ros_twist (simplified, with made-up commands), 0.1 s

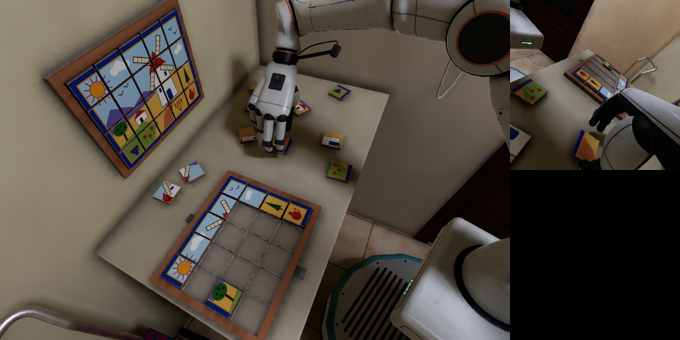R 635 2 885, -1 0 -100, -34 94 0, 67, tips 21 23 177, 34 111 178, 10 111 178, -14 57 93, -30 56 84. Base. Camera 291 413 1437, 46 -39 -79, -72 -69 -8

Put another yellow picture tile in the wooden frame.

twist: {linear: {x: 0.000, y: 0.000, z: 0.000}, angular: {x: 0.00, y: 0.00, z: 0.00}}
gripper: {position: 0.067}
thumb: {thumb_x: 0.000, thumb_y: 0.000, thumb_z: 0.000}
index: {index_x: 0.000, index_y: 0.000, index_z: 0.000}
middle: {middle_x: 0.000, middle_y: 0.000, middle_z: 0.000}
ring: {ring_x: 0.000, ring_y: 0.000, ring_z: 0.000}
little: {little_x: 0.000, little_y: 0.000, little_z: 0.000}
cmd_vel: {linear: {x: 0.000, y: 0.000}, angular: {z: 0.00}}
